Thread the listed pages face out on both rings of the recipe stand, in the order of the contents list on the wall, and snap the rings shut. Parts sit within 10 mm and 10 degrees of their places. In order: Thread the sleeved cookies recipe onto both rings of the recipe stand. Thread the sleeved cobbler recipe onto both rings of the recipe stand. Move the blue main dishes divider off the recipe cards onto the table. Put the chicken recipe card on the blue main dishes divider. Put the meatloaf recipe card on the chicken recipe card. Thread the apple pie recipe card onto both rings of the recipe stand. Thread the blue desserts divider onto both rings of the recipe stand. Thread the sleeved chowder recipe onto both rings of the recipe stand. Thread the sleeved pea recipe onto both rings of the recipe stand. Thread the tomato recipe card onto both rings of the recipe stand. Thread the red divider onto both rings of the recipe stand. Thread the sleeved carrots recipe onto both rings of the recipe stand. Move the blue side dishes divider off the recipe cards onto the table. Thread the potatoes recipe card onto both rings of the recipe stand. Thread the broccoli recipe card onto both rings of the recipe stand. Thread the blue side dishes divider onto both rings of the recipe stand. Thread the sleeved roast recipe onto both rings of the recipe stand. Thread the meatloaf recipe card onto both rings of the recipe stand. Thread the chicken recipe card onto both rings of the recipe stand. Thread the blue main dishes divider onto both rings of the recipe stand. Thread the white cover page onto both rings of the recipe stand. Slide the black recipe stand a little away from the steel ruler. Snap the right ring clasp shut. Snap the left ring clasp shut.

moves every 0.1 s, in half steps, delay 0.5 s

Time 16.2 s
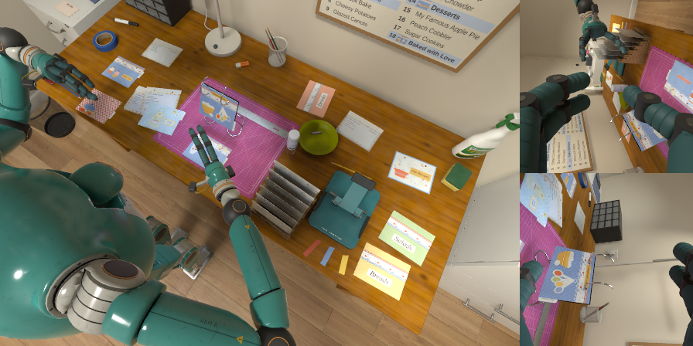C570 R456668332453515587502402519119t500431645i512568647m488568647e503642211 L379645365584528453472596507029t500524646i512477647m488477647e293683357

R539508465504476458500t500505500i500488500m500488500 L512500491499500502500
R538506463506476457500t500507500i500488500m500488500 L514500490
R538506461505476455500t500509500i500488500m500488500 L515500488499500502500
R536506462503476456500t500509500i500488500m500488500 L517500487499500504500
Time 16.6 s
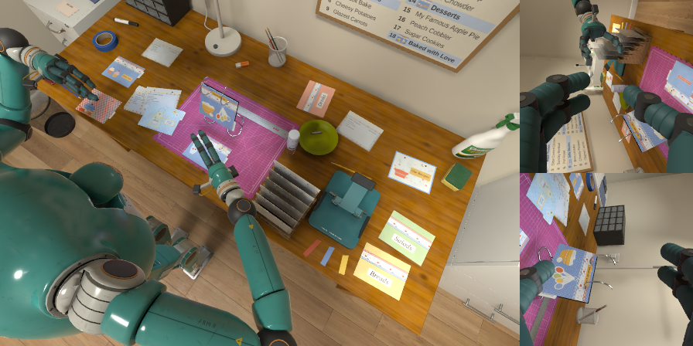C570 R459669330449520584491402518095t500443646i512555647m488555647e503636211 L380645365584528453472596507029t500524646i512477647m488477647e293683357

R536506464503476456500t500509500i500488500m500488500 L519500487497500505500
R537506466503476456500t500509500i500488500m500488500 L523500486498500507500
R537506466503476456500t500512500i500487500m500487500 L525500483498498507500
R535506468499476457500t500512500i500487500m500487500 L527500483498498507500
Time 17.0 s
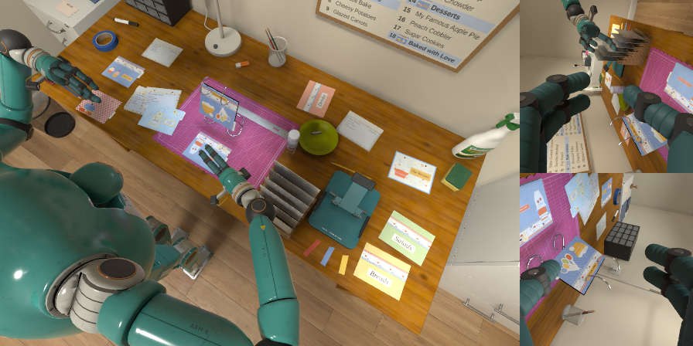C570 R467670322444535575459409512074t500449646i512541647m488541647e502624209 L383645363583529453471595506029t500524646i512477647m488477647e294683358

R534506471497476457500t500512500i500494500m500494500 L527500483
R534504473497476457500t500513500i500495500m500495500 L527502483499500504500
R534506473495474456500t500513500 L528504482
R533506477493474456500t500504499i500495499m500495499 L528504482500498500500
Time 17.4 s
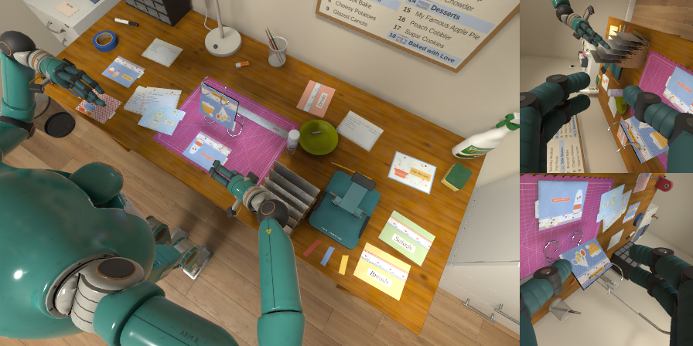C570 R475672314446552566431428500049t500460646i512527647m488527647e500615206 L387645360582531452467594505029t500524646i512477647m488477647e296682360

R534506479493474458500t500511495i500489496m500489496 L527504483501498498500
R534506479493472458500t500504499i500497499m500497499 L527506483503500495500
R534506479491472459500t500511497i500495498m500495498 L527508483503500495500
R532506479490474459500t500498502i500506502m500506502 L525508483502500493500
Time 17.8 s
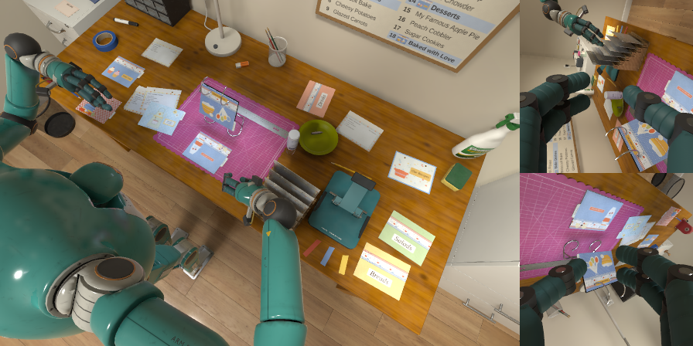C570 R482673307454569556413453486024t500475646i512516647m488516647e498609205 L393646356581534452463593504029t500524646i512477647m488477647e299680362

R532506479491474459500t500497502 L523508484502500493500
R534506479491472459500 L521506486500502494500
R534508479492472461500 L517506487501502496500
R534514479494470460500 L516506490501500496500
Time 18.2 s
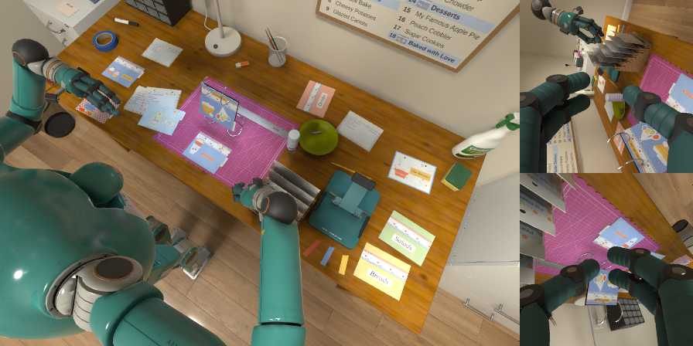C570 R490675302469584544406482470005t500486643i512508645m488508645e497607205 L399647352582533453465593504029t500524646i512477647m488477647e302682363

R535518476496472460500 L516504490501500496500
R537530476496472460500 L514502490
R536540480498474461500 L510502491
R530550490499480471500 L509502494
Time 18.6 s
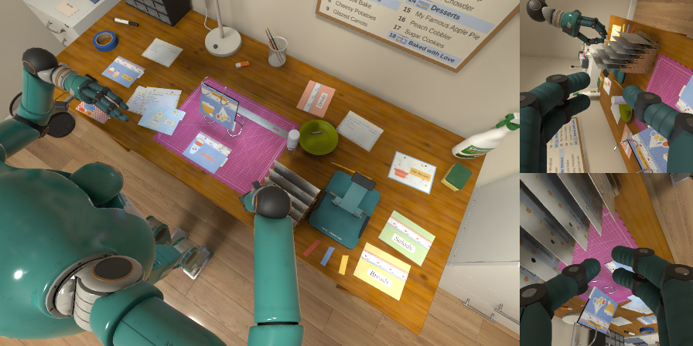C570 R497676297489594533413507452011t500486645i512513646m488513646e497606205 L404648349583530453469595506029t500524646i512477647m488477647e305685362

R524554498499486480500 L507502496
R516546504 L505502497
R507532504 L505500497
R503514503
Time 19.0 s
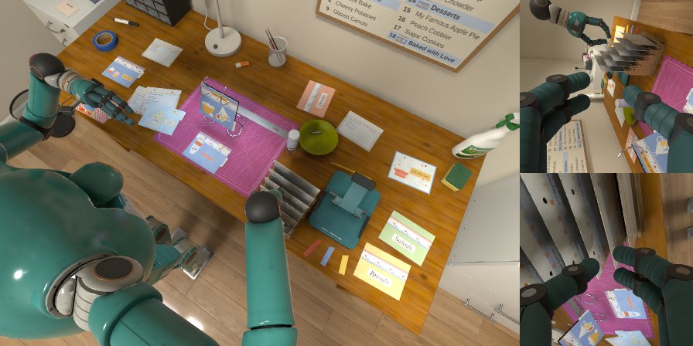C570 R506681292511595529430528434012t500485645i512514647m488514647e496604204 L407649347584528453471596506029t500524646i512477647m488477647e308686361

L500500500
hold
hold
R499508502500498500500
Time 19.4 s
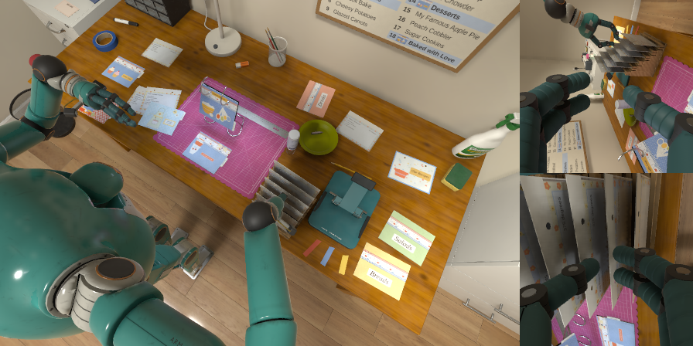C570 R511691291522593529443537426012t500485645i512514647m488514647e498609204 L409650345584528453471596506029t500524646i512477647m488477647e309687361

R497516505
R499522504500498500500
R499524504
R499522502
R500518500
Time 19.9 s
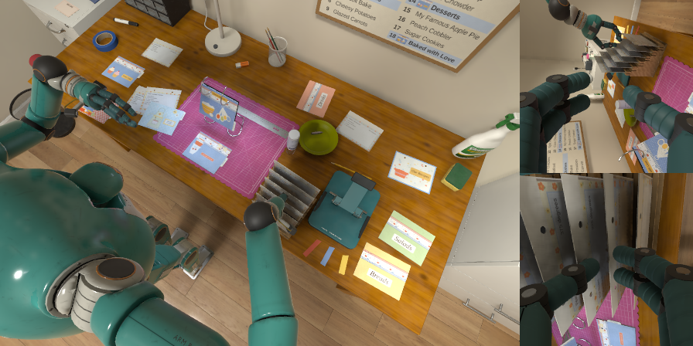C570 R512693291523593529443537427012t500485645i512514647m488514647e498611205 L409650345584528453471596506029t500524646i512477647m488477647e309687361

R500510500
hold
hold
Rt500504500i500495500m500495500
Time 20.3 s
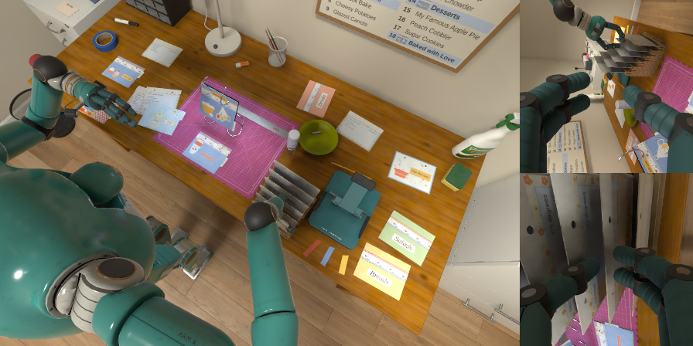C570 R511697292522593530444537426012t500485645i512514647m488514647e500614206 L409650345584528453471596506029t500524646i512477647m488477647e309687361

hold
Rt500504500i500495500m500495500
Rt500505500i500495500m500495500
Ri500495500m500495500
Rt500501500i500498500m500498500
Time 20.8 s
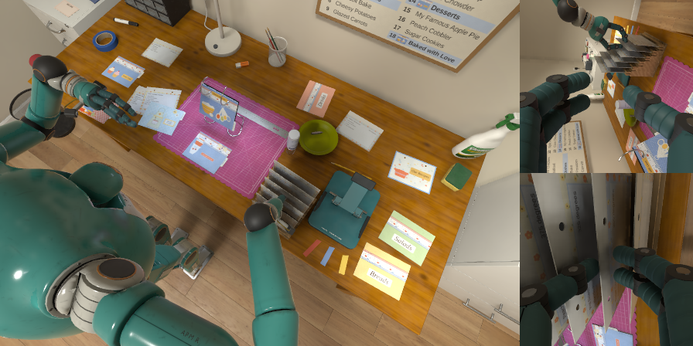C570 R511700292522593530444537426012t500485645i512514647m488514647e500616206 L409650345584528453471596506029t500524646i512477647m488477647e309687361

Rt500504498i500497498m500497498
Rt500508496i500494497m500494497
Rt500511495i500492496m500492496
Rt500510495m500493497
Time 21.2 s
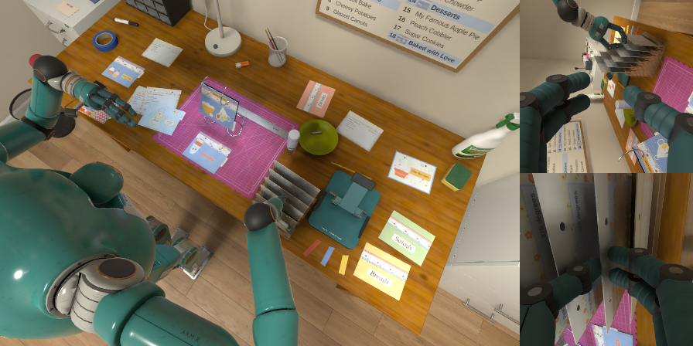C570 R511700292522593530444537426002t500490645i512509647m488509647e500616206 L409650345584528453471596506029t500524646i512477647m488477647e309687361

Ri500492497m500492497
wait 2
R502490501498500500500
R502480501493500504500
R505470503484500510500
R505462505475500517500
R506448507471498522500
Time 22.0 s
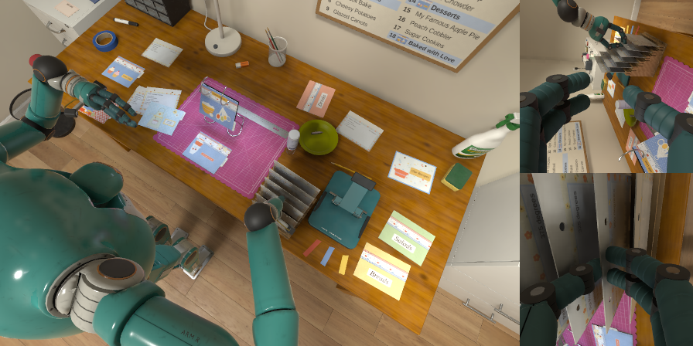C570 R511700292522593530444537426000t500492645i512507646m488507646e500616206 L409650345584528453471596506029t500524646i512477647m488477647e309687361

R504436507469498523500
R503420505477500516500
R499410504486502510500
R484408510486508518500
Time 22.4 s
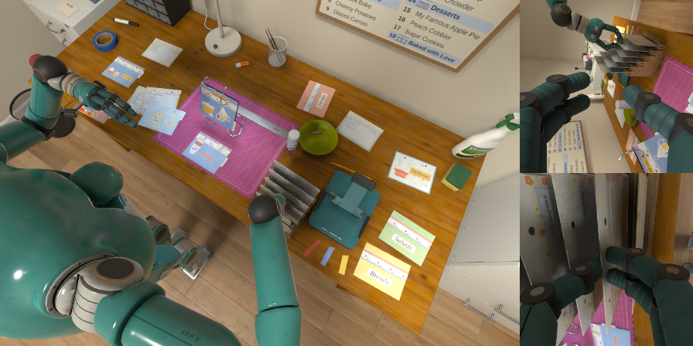C570 R512695292517596522442527423000t500492645i512507646m488507646e501616208 L409650345584528453471596506029t500524646i512477647m488477647e309687361

R467420523485514529500
R453446535483522537500
R441472542482530542500
R433488546482534542500
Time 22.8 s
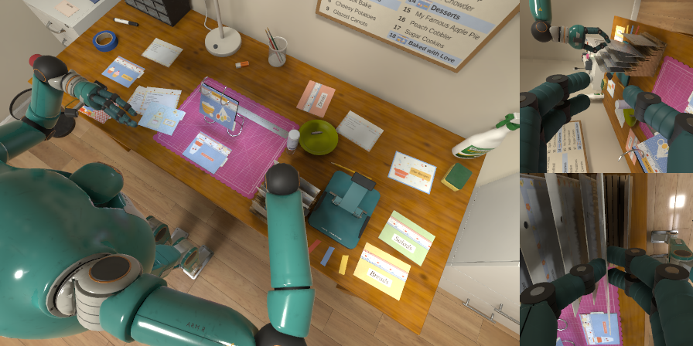C570 R512680293502600504440505420000t500493644i512506646m488506646e505620216 L409650345584528453471596506029t500524646i512477647m488477647e309687361

R431492547484534541500
R429494545486534543500
R431496545486534543500
R432498542487534545500
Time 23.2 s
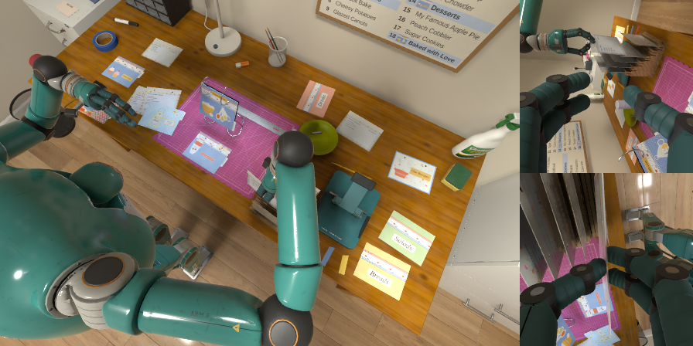C570 R503665299479598495432482429000t500493644i512506646m488506646e507622227 L409650345584528453471596506029t500524646i512477647m488477647e309687361

R434498540487532547500
R437496535488528549500
R438496532488526551500
R442498530488524551500
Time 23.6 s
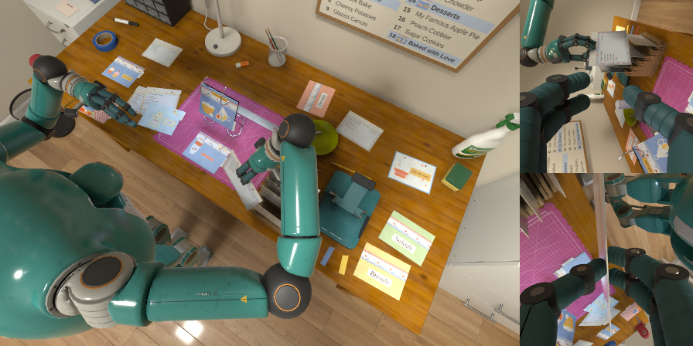C570 R488663309448585494427452451000t500493644i512506646m488506646e509628239 L409650345584528453471596506029t500524646i512477647m488477647e309687361

R442498530486522551500
R443498527484520550500
R443498527484520550500
R443496527485522547500
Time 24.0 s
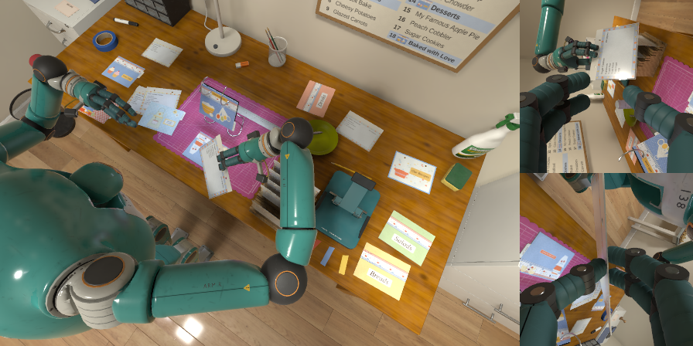C570 R473662317421562501441425472000t500493644i512506646m488506646e508636244 L409650345584528453471596506029t500524646i512477647m488477647e309687361

R446496524487520545500
R457498519490516534500
R472500513493512520500
R486498508497506511500
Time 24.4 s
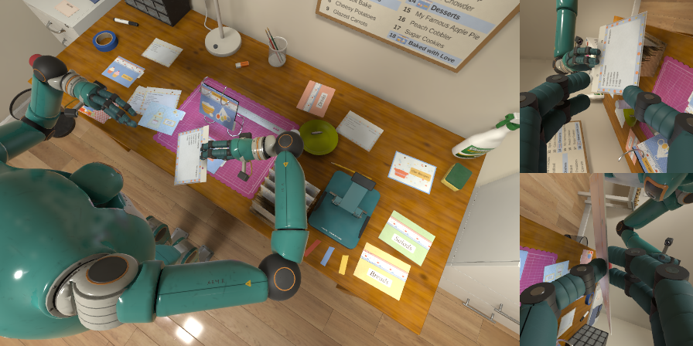C570 R460661324405529511470405488000t500493644i512506646m488506646e507646244 L409650345584528453471596506029t500524646i512477647m488477647e309687361

R495500503499502504500
hold
hold
Rt500507497i500492496m500492496 L504512501499500490500
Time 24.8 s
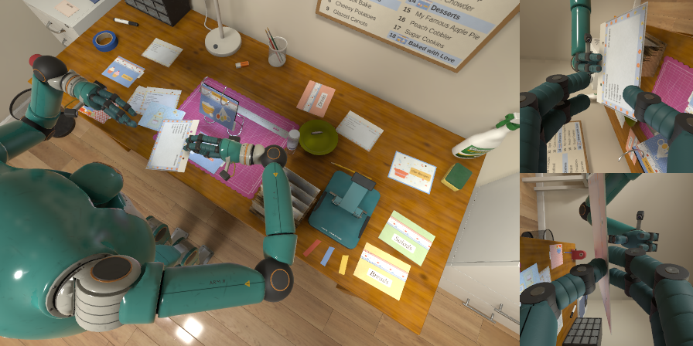C570 R450660330403503522497400499000t500493644i512506646m488506646e504656242 L409650345584528453471596506029t500524646i512477647m488477647e309687361

L508528500498500478500
L515548500495500464500
L519562501494500452500
L526568497495500448500
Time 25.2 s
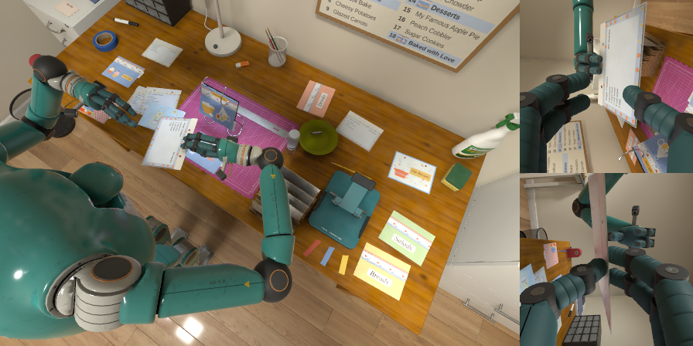C570 R449659330403500524500400500000t500493644i512506646m488506646e503658242 L409650345584528453471596506029t500524646i512477647m488477647e309687361

L531562494496498452500
L540538488498498468500
L544516480500498484500
L539500482500500494500
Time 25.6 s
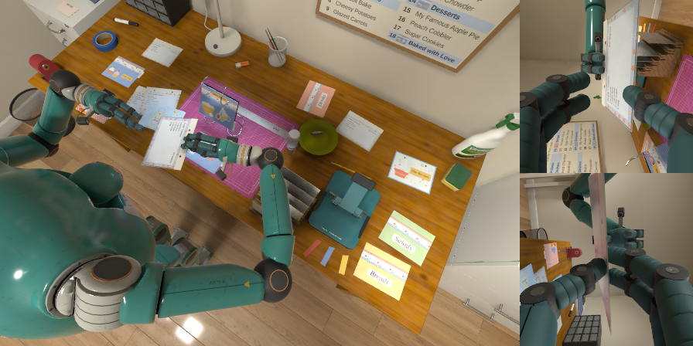C570 R449660330403500524500400500000t500493644i512506646m488506646e503658242 L411657345587510452491599504029t500524646i512477647m488477647e309696350

L531496484
L516496492
L505498497
L500500500
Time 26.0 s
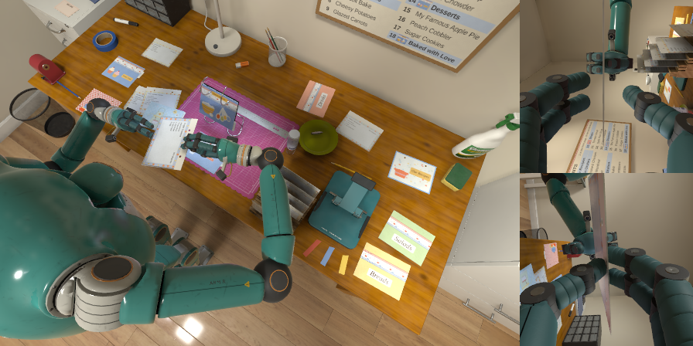C570 R449659330403500524500400500000t500493644i512506646m488506646e503658242 L419667343586482453520598500029t500524646i512477647m488477647e316708327

hold
hold
hold
Lt500495500i500505500m500505500
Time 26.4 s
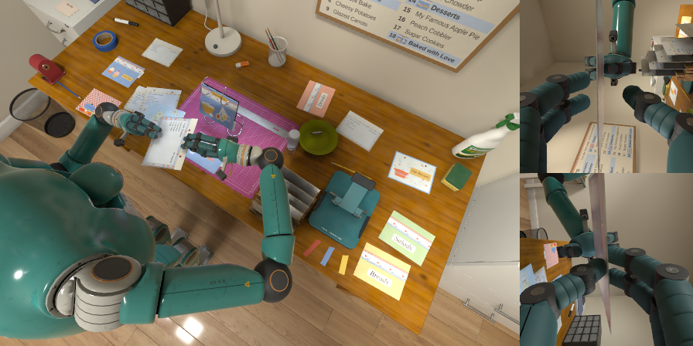C570 R449659330403500524500400500000t500493644i512506646m488506646e503658242 L424666340586481453522598500029t500524646i512477647m488477647e321709326

hold
Lt500495500i500505500m500505500
Lt500495500i500505500m500505500
Lt500495500i500505500m500505500
Lt500495500i500505500m500505500
Lt500495500i500506500m500506500
Lt500495500i500506500m500506500
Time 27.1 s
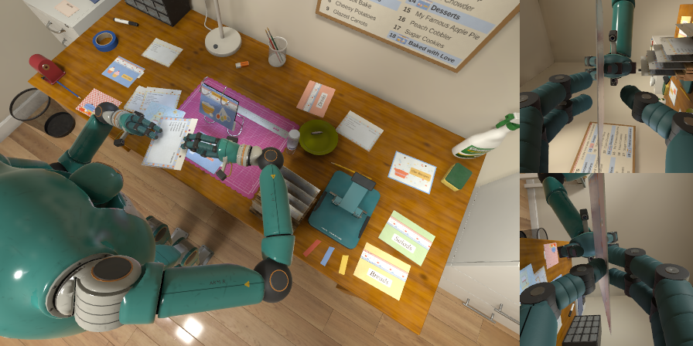C570 R449659330403500524500400500000t500493644i512506646m488506646e503658242 L424666340586481453522598501023t500521646i512480647m488480647e321709326

Lt500495500i500506500m500506500
Lt500495500i500506500m500506500
Li500503500m500503500
Lt500495498i500504498m500504498
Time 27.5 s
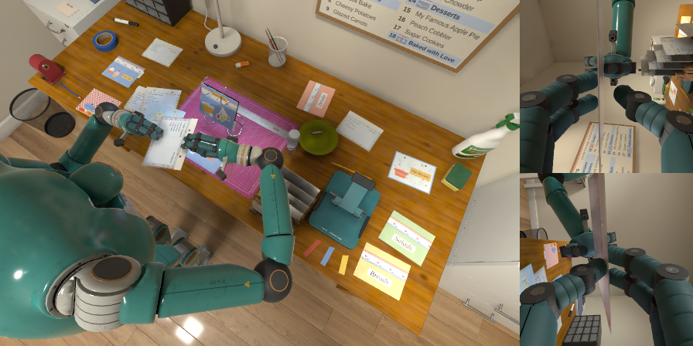C570 R449659330403500524500400500000t500493644i512506646m488506646e503658242 L424666340586481453522598501012t500515646i512486647m488486647e321709326

Lt500490495i500509496m500508496
Lt500484491i500513493m500512494
Lt500485492i500512494
Rt500504499i500496498m500496498 Lt500485492i500513494m500512494
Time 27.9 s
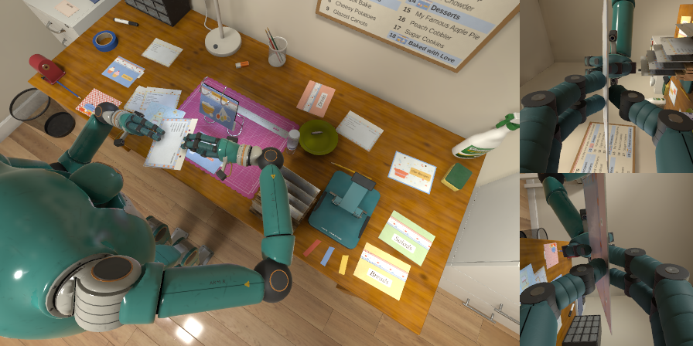C570 R449659330403500524500400500000t500493644i512506646m488506646e503658242 L424666340586481453522598501000t500509646i512492647m488493647e321709326

Rt500500499i500500501m500499500
Rt500499500i500502500m500501500 Lm500512495
Rt500497500i500503500m500503500
Rt500496500i500504499m500504499
Rt500491501i500509500m500509500
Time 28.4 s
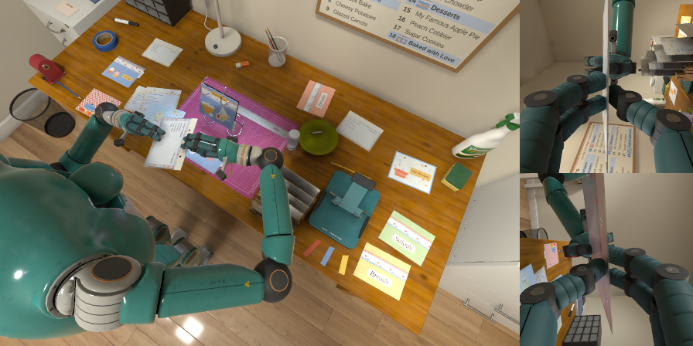C570 R449660330403500524500400500000t500493644i512506646m488506646e503658242 L424666340586481453522598500000t500507645i512494646m488494646e321709326

Rt500481500i500516500m500516500
Rt500476500i500523500m500523500
Rt500474500i500527500m500527500
Rt500474500i500528500m500528500
Rt500473500i500528500m500528500
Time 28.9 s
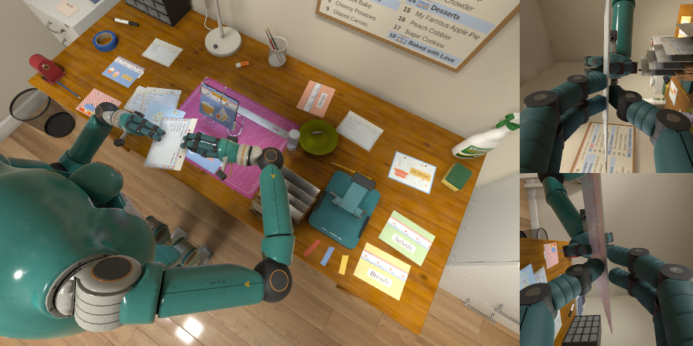C570 R449659330403500524500400500004t500488644i512510646m488510646e503658242 L424666340586481453522598500000t500507645i512494646m488494646e321709326

Rt500473500i500528500m500528500
Rt500483500
Rt500491500
hold
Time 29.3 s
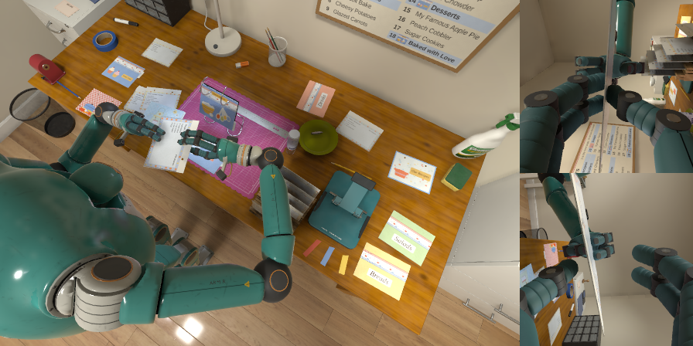C570 R449659330403500524500400500057t500461645i512536647m488536647e503658242 L424666340586481453522598501000t500507645i512494646m488494647e321709326

Rt500499500
hold
hold
hold
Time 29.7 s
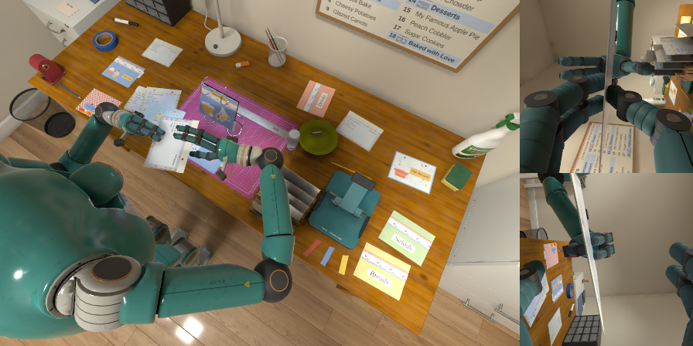C570 R449659330403500524500400500117t500432646i512566647m488566647e503658242 L424666340586481453522598501000t500507645i512494646m488494647e321709326

hold
R502500500 L494500501
R506500499 L486502503
R512500497 L478504512499496504500
R515500496 L473502525496494509500
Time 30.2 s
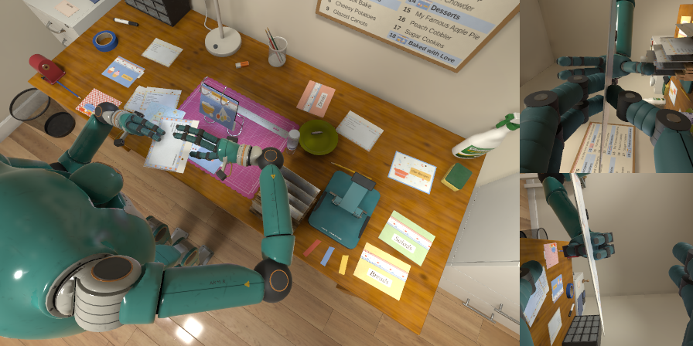C570 R449659330403500524500400500120t500431646i512568647m488568647e503658242 L424666340586481453522598501000t500507645i512494646m488494647e321709326

R517500496 L486492543492492518500e485490529
R521500495 L510480562486490526500
R526502495498504500500 L525470574482492534500
R528504495498510499500 L532466583480496536500
R524504496497516497500 L534464582482498536500
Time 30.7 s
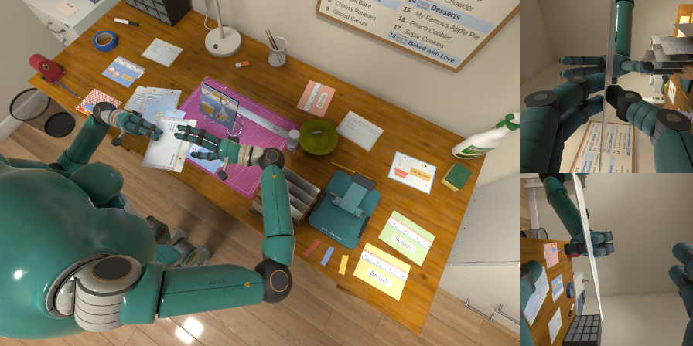C570 R450659330403500524500400500120t500431646i512568647m488568647e504658242 L422667342587482454520598500000t500507645i512494646m488494647e318709326

R516506498495520497500 L533464580483496537500
R509508502496522499500 L534464574485494539500
R503508503495522497500 L534466568489492538500
R499506504495522495500 L532470562493486537500
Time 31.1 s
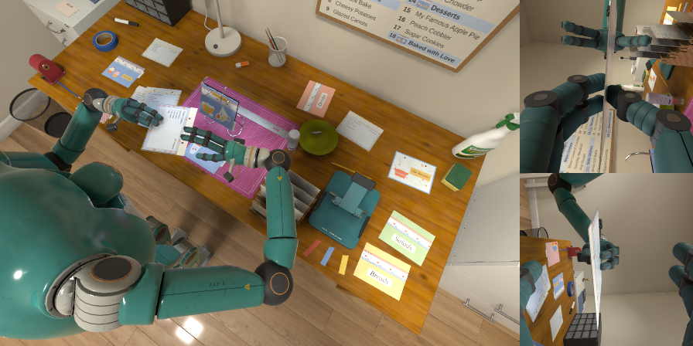C570 R455660329403500525500400500120t500431646i512568647m488568647e504657240 L422663354592495460502600492000t500507645i512494646m488494647e317704338

R497506505493522496500 L531474556497482538500
R496508507493522496500 L529476548499478535500
R496508507493522496500 L527480542500474533500
R495508505495524495500 L527484541500472531500
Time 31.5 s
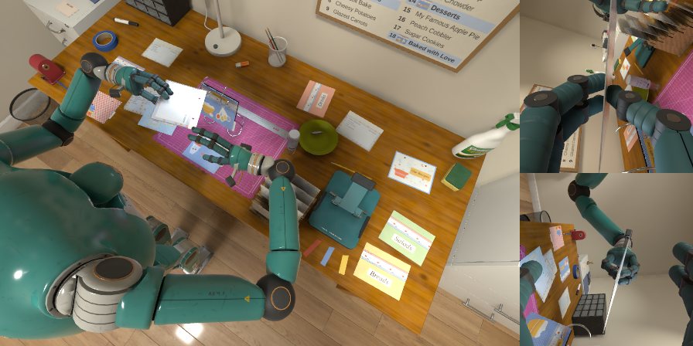C570 R459661329408502538499400503120t500431646i512568647m488568647e504655233 L430656371591515462476595480000t500507645i512494646m488494647e324689361

R493506506495524497500 L526486539502470531500
R495506503496522499500 L526488537501470529500t500486493i500512495m500513494
R497506503496522499500 L526490537499470529500
R496506501496524499500 L526490539497470530500
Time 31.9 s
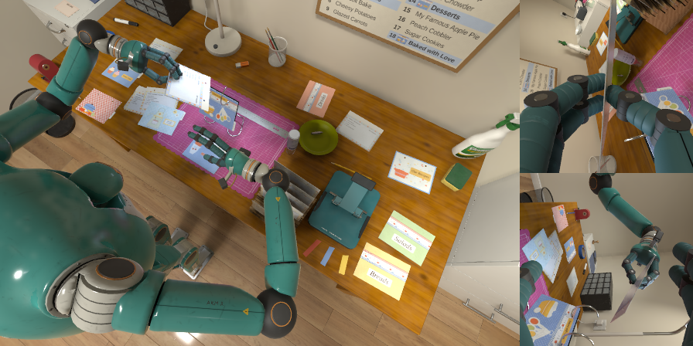C570 R458663330415507552497400509120t500431646i512568647m488568647e504652226 L436651383588539472454584473000t500507645i512494646m488494647e330672375

R498506499498524499500 L529488540497470528500
R498506499498524500500 L532492537497472528500
R498508499498522500500 L538500536493474531500
R498506499498520500500 L544508526493478531500
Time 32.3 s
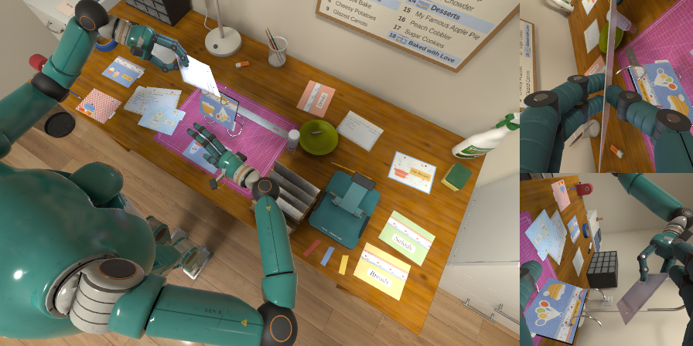C570 R458664332425512565496401513120t500431646i512568647m488568647e504649220 L442648392581558490443573462000t500507645i512494646m488494647e337659381

R498506500498518500500 L545518513492482527500
R498504500498514500500 L541524500493484520500
R498504499498512500500 L535528491496488516500
R498502500498510500500 L526524489497492511500
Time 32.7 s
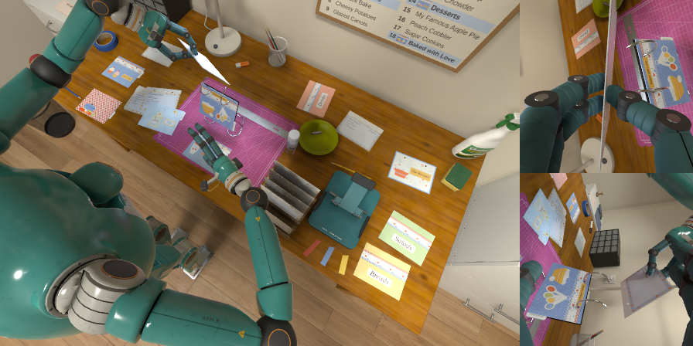C570 R457666332438514577498401516120t500431646i512568647m488568647e503646214 L448646401567574505439559447000t500507645i512494647m488494647e349645383

R498502500500506500500 L518518491498496507500
R498502500500504500500 L511510495
hold
R500500500
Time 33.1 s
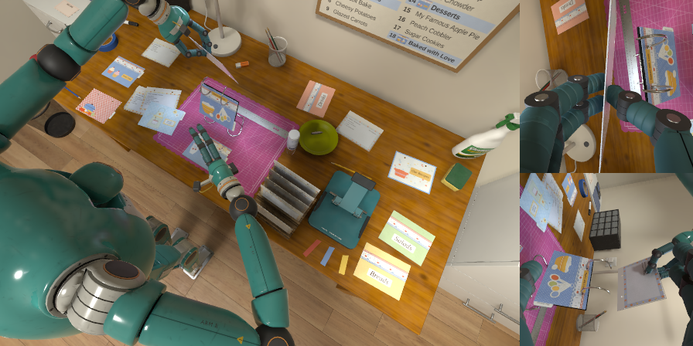C570 R457667332449515585501402518120t500431646i512568647m488568647e502645211 L457650404550586508437543435000t500507645i512494647m488494647e364634379

L500500500
hold
L496502501500498502500
L486504503499496502500
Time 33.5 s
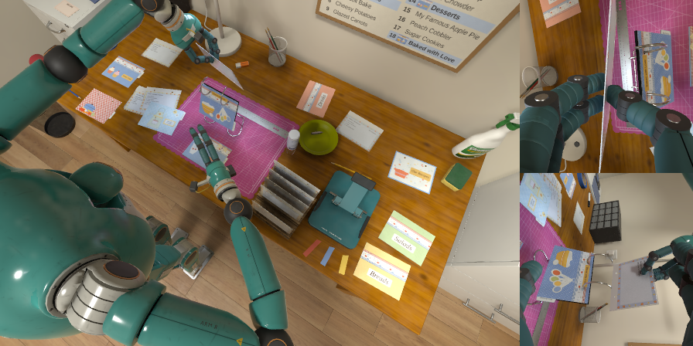C570 R457668332453515587502402518120t500431646i512568647m488568647e502645210 L461654402545589508437538432000t500507645i512494647m488494647e370633376

L481506507497494503500
L479506507496494501500
L485502504498494500500
L492502502
hold
